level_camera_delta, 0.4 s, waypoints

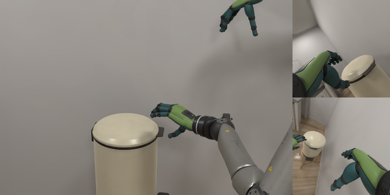R 324 253 1231, 0 100 0, -84 0 55, 96, tips 15 -12 123, 21 106 124, 4 106 125, -13 107 122, -28 104 102. L 68 543 1078, -61 66 43, 53 75 -40, 72, tips 15 -3 124, 21 -90 126, 4 -91 125, -12 -91 122, -27 -93 108. Camera 1428, 0 38 92, 100 -1 0

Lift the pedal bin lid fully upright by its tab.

R500500500 L532558577508487511501t500500500m500500500r500501500l500500500
